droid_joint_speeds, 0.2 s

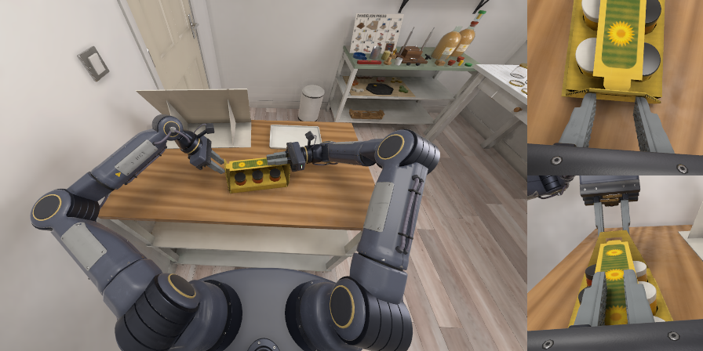R joints 11 57 7 78 59 80 48, 534 -24 102, -13 99 -6, 99 13 0, 16. L joints 51 67 91 93 119 -79 -41, 507 160 97, 7 -52 -85, -99 -14 0, 36. Torso joints 442. Base. Head 0 52. Camera 49 1 629, 61 0 -79, 0 -100 0

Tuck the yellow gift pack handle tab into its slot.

[0.00, 0.00, 0.00, 0.00, 0.00, 0.00, 0.01, 0.85, 0.10, -0.01, 0.04, -0.02, 0.04, -0.05, -0.10, 0.67, 0.000, 0.000, 0.000, 0.00, 0.00, 0.00]
